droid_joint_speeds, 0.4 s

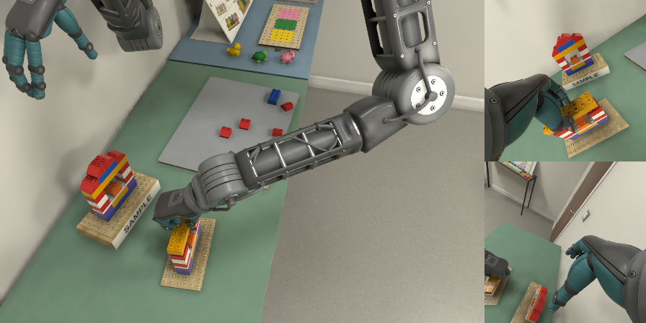R joints 5 -7 -31 142 -24 -115 14, 380 -85 475, 0 0 -100, 100 0 0, 96, tips 15 -12 123, 21 106 124, 4 106 125, -13 107 122. L joints 11 37 -49 99 53 -46 -35, 387 92 143, 1 0 -100, -34 94 0, 25, tips 15 -26 124, 23 -66 125, 5 -66 125, -11 -43 56. Torso joints 624. Base. Camera 653 391 800, -56 -31 -77, -47 88 0

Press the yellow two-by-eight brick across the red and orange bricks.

[0.00, 0.00, 0.00, 0.00, 0.00, 0.00, 0.00, 0.00, 0.000, 0.000, 0.000, 0.000, 0.000, 0.000, 0.000, 0.000, 0.000, 0.000, 0.000, 0.000, -0.01, -0.01, 0.00, -0.02, -0.01, 0.00, 0.01, 0.89, 0.000, 0.000, 0.000, 0.000, 0.000, 0.000, 0.000, 0.000, 0.000, 0.000, 0.000, 0.000, 0.000, 0.000, 0.000, 0.000]
